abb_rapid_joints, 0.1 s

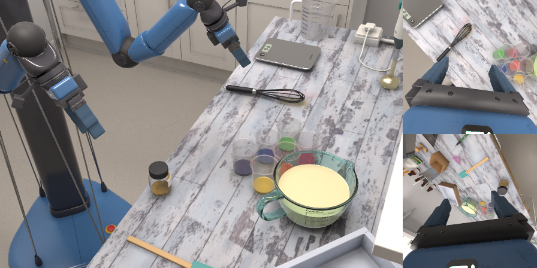R joints -32 43 90 6 -102 -71, 616 147 344, 39 36 -85, -86 -19 -47, 94. L joints 52 15 121 -19 -110 -159, 317 625 254, 2 51 -86, 99 -10 -4, 94. Torso joints 818. Camera 1477 126 1020, -72 23 -65, 33 94 -4
T_ROB_R: MoveAbsJ [-32.2,43.0,90.4,5.6,-101.8,-71.4], vmax, fine, tool0;
T_ROB_R: g_MoveTo 94.0;
T_ROB_L: MoveAbsJ [51.9,15.2,121.3,-18.6,-109.8,-158.6], vmax, fine, tool0;
T_ROB_L: g_MoveTo 94.0;
Set_torso [817.9];

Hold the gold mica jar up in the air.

T_ROB_R: MoveAbsJ [-33.1,41.9,91.5,5.1,-102.3,-44.9], vmax, fine, tool0;
T_ROB_L: MoveAbsJ [42.7,7.6,126.4,-26.1,-107.4,-153.3], vmax, fine, tool0;
